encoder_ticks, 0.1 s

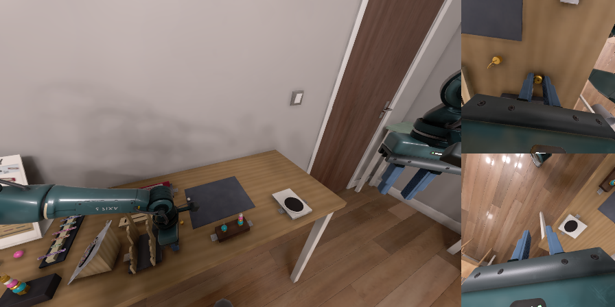R joints 94 79 -66 115 -77 114 -116, 350 -373 300, 1 0 -100, 42 91 1, 31. L joints 87 41 -113 107 -101 66 -7, 415 171 13, 1 0 -100, -97 -25 -1, 20. Torso joints 440. Base. Camera 119 -4 541, 86 -3 -52, -4 -100 0
3115,2945,1299,3357,1175,3349,730,31,3035,2517,761,3264,903,2804,1965,20,440,0,0,2048

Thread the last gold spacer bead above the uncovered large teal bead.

3115,2945,1299,3357,1175,3349,730,32,3035,2517,761,3265,903,2804,1965,13,440,0,0,2048
